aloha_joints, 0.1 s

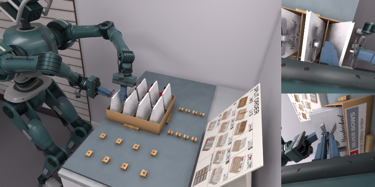R joints 103 1 -130 117 -162 100 46, 490 -8 131, 98 -1 -19, -19 1 -98, 7. L joints 101 8 -109 59 -60 70 -45, 568 -7 128, 0 -26 -97, -100 1 0, 0. Torso joints 338. Base. Camera 1002 -841 778, -31 77 -55, 92 38 1
[1.771, 0.143, -1.907, 1.035, -1.051, 1.227, -0.793, 0.00, 1.796, 0.021, -2.273, 2.037, -2.829, 1.741, 0.805, 0.07, 0.338, 0.000, 0.000, 0.000]

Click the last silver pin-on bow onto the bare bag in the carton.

[1.773, 0.148, -1.907, 1.045, -1.052, 1.224, -0.789, 0.00, 1.791, 0.023, -2.285, 2.016, -2.846, 1.725, 0.809, 0.06, 0.338, 0.000, 0.000, 0.000]
